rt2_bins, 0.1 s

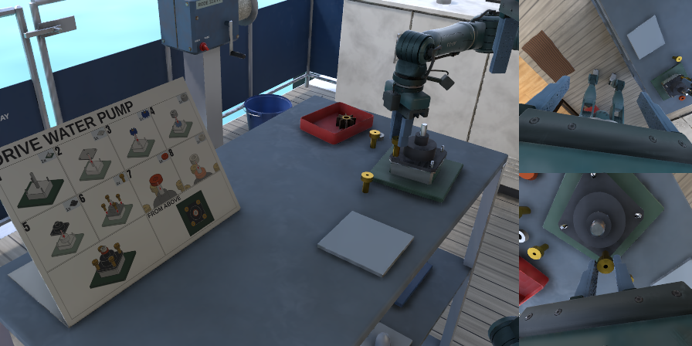R 451 -326 965, 1 1 -100, -22 98 0, 26. L 472 89 1267, 0 0 -100, 0 -100 0, 110. Base. Camera 860 672 1510, -8 -85 -53, -100 9 1

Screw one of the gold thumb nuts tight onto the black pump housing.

0 128 128 128 128 130 85 255 128 128 128 128 128 128 0 128 128 128
